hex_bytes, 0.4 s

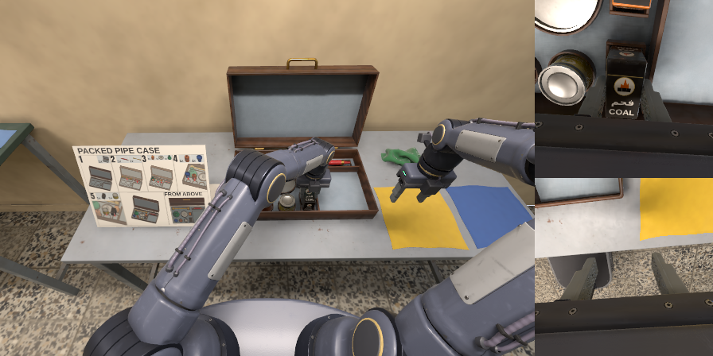R 388 560 372, -1 100 0, 100 1 0, 65. L 149 727 497, 0 100 0, 100 0 1, 40. Base. Head 0 52. Camera 800, 0 79 62, 100 0 0

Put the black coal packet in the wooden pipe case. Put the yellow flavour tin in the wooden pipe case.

80080080080080080067D80080186E800800800AA7800800800800800
